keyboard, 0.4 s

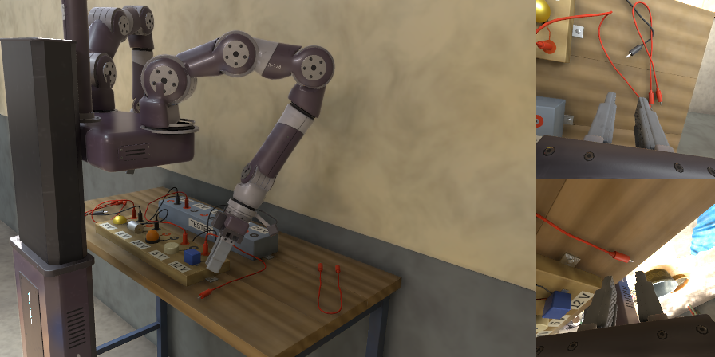R -105 450 957, -42 88 -22, 19 -16 -97, 27. L -470 372 1519, -23 97 -10, -71 -10 69, 27. Base. Camera 1348, 1 25 97, 100 -5 0

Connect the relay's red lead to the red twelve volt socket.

R> a3 r1 w6 k2 q15 j6 L> a44 f46 w58 i8 q12 l9
